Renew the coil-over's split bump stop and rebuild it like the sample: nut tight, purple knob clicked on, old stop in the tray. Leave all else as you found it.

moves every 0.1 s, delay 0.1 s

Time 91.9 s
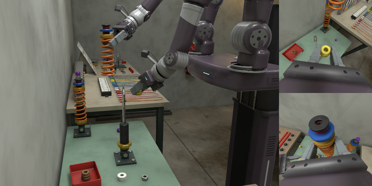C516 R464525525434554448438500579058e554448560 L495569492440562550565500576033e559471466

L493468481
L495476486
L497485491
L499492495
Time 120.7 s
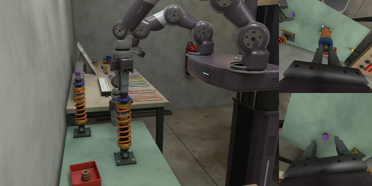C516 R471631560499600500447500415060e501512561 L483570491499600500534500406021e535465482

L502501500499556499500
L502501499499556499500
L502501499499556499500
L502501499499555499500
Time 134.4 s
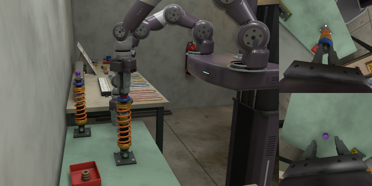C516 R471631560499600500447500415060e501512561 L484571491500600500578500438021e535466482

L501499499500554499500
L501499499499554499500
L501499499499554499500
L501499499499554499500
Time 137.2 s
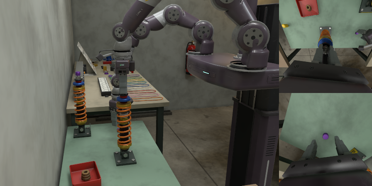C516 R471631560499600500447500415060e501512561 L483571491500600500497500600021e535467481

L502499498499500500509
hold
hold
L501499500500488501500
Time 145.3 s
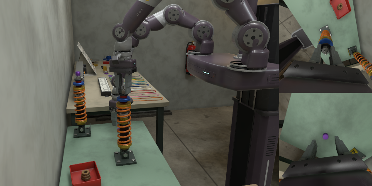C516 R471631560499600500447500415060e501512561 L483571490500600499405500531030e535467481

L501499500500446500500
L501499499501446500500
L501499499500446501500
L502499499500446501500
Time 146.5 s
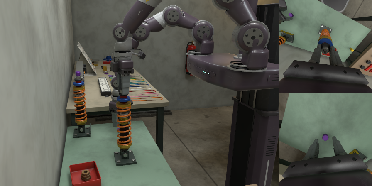C516 R471634560500600500447500415046e501514561 L484572490500600499551500414030e536467482

R501516499 L501499500501446500500
R501512499 L501499499500446501500
R501507499 L502499499500446501500
R501503500 L502499499500446501500
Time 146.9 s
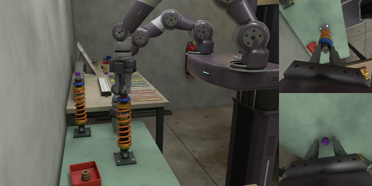C516 R471642560500600500447500415046e501522561 L483572490500600499597500477030e535467482

L501499499500446501500
L501499500500458501500
R501499499 L501499500500479500500
hold
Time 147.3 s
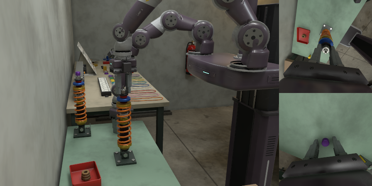C516 R471643560500600500447500415046e501523561 L484571490500600499587501549030e536467482

hold
R501499500500500500460 L501499499500501500470
R501499500500500500460
R501499500500500500466 L501499499500500501500
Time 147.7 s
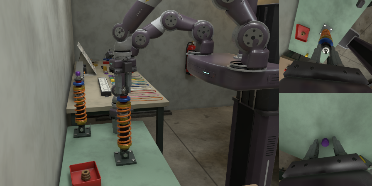C516 R471643560500600500447500415034e501523561 L484571491501600499585500553021e535467482

hold
R501495499 L501500499500512500500
R501489499 L501500499500532500500
R501480499 L501500499500547500500
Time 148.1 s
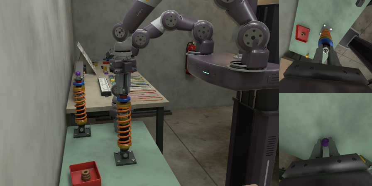C516 R471642560500600500447500415023e501522561 L484571491500600499588500547021e536467482

R501470499 L501500499500552500500
R501462498 L501500499500552500500
R501458497 L501500499500552499500
R501456496 L502500499500552499500
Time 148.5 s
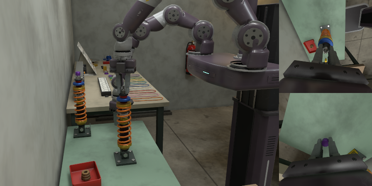C516 R471630559499600500447499415023e502511561 L483571491500600499597500476021e536467481

R501453495 L502500499500552499500
R501453495 L502500499500552499500
R502453495 L502500499499553499500
R502453495 L502500499499552499500
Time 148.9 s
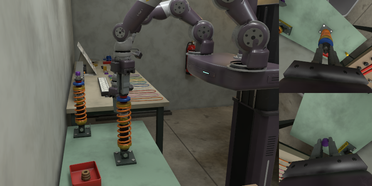C516 R471611558499600500447499415023e505493559 L483572491499600500553501415021e536467481

R502452494 L502500498499552499500
R502452494 L502500498499552499500
R501452495e510482499 L502500498498553499500e496498501
R501453495 L502500498498553499500
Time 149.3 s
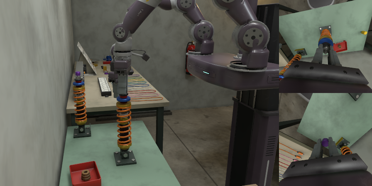C516 R472591556499600500447499415023e512477558 L483572491499600501478501402021e536467481

R502452494 L502500498498552499500
R502454494 L502500497499552500500
R501456495 L502500497499553500500
R502464496 L502500497499553500500
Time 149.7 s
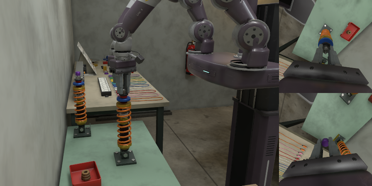C516 R472572554499600500447499415023e521465558 L483572491500600501416500446021e535467481

R501474496 L502500497499552500500
R501485497 L502500497499552500500
L501500497499552500500
L501500497499542500500
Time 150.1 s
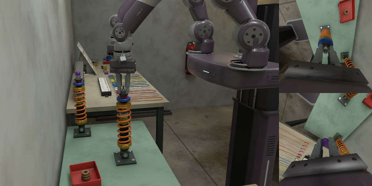C516 R472560553500600500447499415023e526459558 L484572491500600501402500520021e535467481

L501500497499523500500
hold
hold
hold
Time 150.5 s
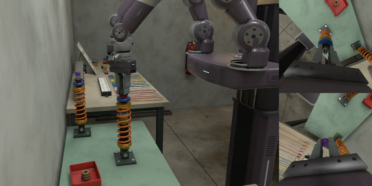C516 R472560553500600500447500415023e526459558 L483572491500600500416500554023e535467481

hold
R501499498
hold
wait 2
R502498499 L502500499499501500523
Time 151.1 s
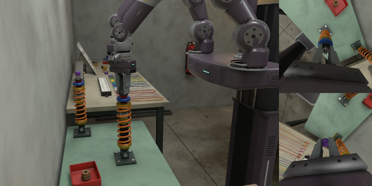C516 R472560553500600500447500415023e526459558 L483572491500600500416500554023e535467481

hold
hold
hold
L501495500
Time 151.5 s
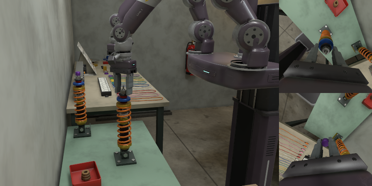C516 R473560552500600500447500415023e526459558 L484572490500600499417500555046e535467482

L501489500
L502481498500498500500
L504476495500495500500
R502499493 L510476488500492500500
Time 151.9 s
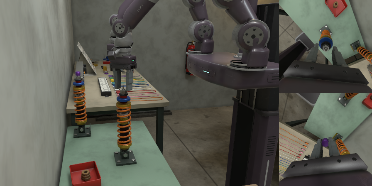C516 R473560552500600500447500415023e526459558 L484566490500600499415500553046e536464481

R504497484 L516481478500488500500
R507495471 L522488469500486500500
R509494459 L527492463500485500500
R511493452 L529494460500485500500
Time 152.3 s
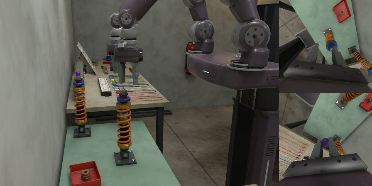C516 R474559544500600500447500415023e527458555 L491559480500600500407500538046e543457476

R511493450500500500500 L529495459500485500500
R511493450 L529495460500485499500
R510493450 L529495460499485499500
R510493450 L529495460499485500500
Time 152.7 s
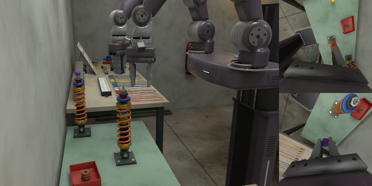C516 R478557522500600501447500415023e529458545 L502557463500600500401500516046e552451468

R510493451 L529494460499485500500
R511493452 L529494462499485499500
R510494453 L527495463500484499500
R508495461 L523496470500486499500
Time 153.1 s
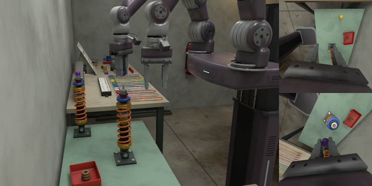C516 R482554501500600501447500415023e530460535 L514555446500600500400500494046e560447461

R506496473 L516497479499490500500
R503497486 L509498489499494500500
R502498496 L504499497499497499500
hold
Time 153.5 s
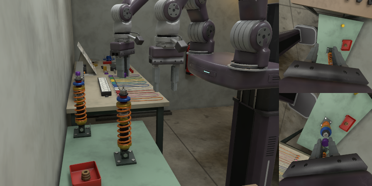C516 R484553490500600500447500415023e531462528 L520554437499600500402499481046e564445457

R500499501
hold
hold
hold
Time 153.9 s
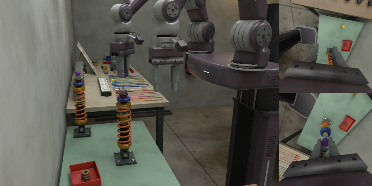C516 R484553490500600500447500415023e531462528 L520554437500600500402500480046e564446457

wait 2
R501499503 L500499502
hold
L501499502
hold
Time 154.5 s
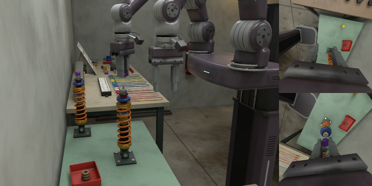C516 R484553491500600500447500415023e531462529 L519554438500600500402500480046e564446457

hold
R500504501
R500509501
R501514501
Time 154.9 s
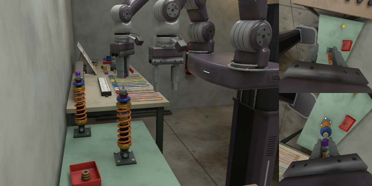C516 R484554491500600500447500415023e531462528 L520554438500600500402500480046e564446457

R501517500
R501517501
R501515501
R501515501
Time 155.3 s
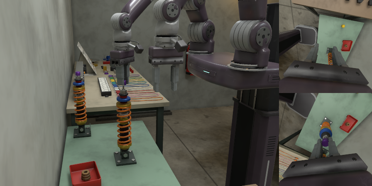C516 R484561491500600500447500415023e529465527 L519554438500600500402500480046e564446457

R501515501
R501513501
R501514502
R501515502
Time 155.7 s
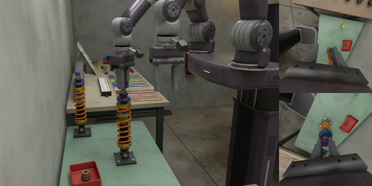C516 R484565491499600499447499415023e527468526 L520554438500600499402500480046e564445457

hold
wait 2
R501509502
R501507502
R501504502
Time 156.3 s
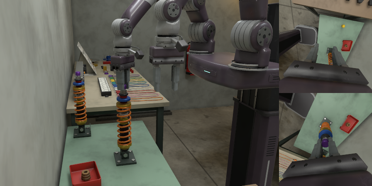C516 R484566491499600499447499415023e527468526 L520554438500600500402500480046e564446457

R501500502
R501498502
R501497502
R501496502
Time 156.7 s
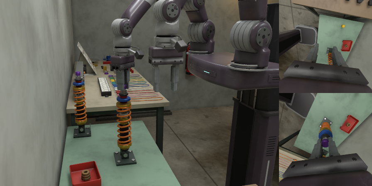C516 R484566491500600499447499415023e528468526 L519554438500600500402500480046e564446457

hold
hold
R501496502500500500533
hold
hold
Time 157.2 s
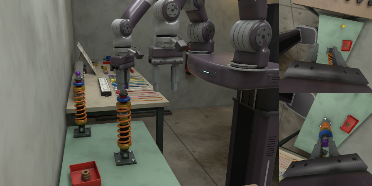C516 R484565491500600499447499415028e528467526 L519554438500600500402500480046e564445457

R501499501
R500496500
R500490500
R502482502
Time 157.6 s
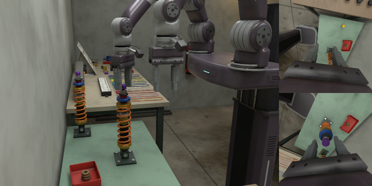C516 R484564491500600500447499415056e528467526 L520554438500600500402500480046e564446457

R504475506
R508473513
R514478521
R519484529
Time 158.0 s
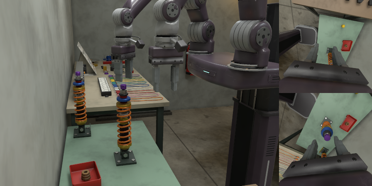C516 R485555493499600499447499415056e531461530 L520554438500600500402500480046e564446457

R523488537
R525491541
R525492541
R521493534
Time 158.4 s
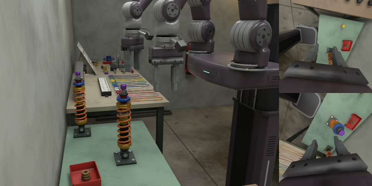C516 R494550507499600499447499415056e541452540 L520554438500600500402500480046e564446457

R515496524
R509498513
R504499506
hold
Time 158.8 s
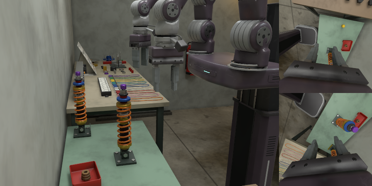C516 R501548518499600499447499415056e547448546 L520554438500600500402500480046e564446457

hold
hold
hold
hold
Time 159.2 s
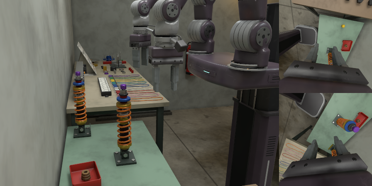C516 R501548518500600500447499415056e547448546 L519554438500600500402500480046e564446457

hold
hold
hold
hold
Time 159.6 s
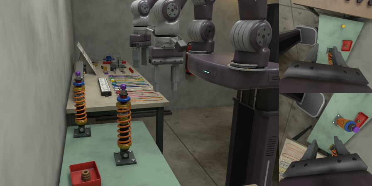C516 R501548518500600500447500415056e547448546 L519554438500600500402500480046e564446457

hold
hold
hold
hold
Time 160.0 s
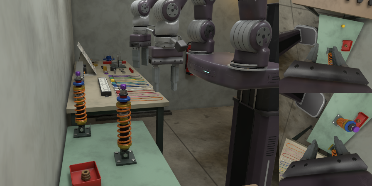C516 R501548518500600500447500415056e547448546 L519554438500600500402500480046e564446457

done
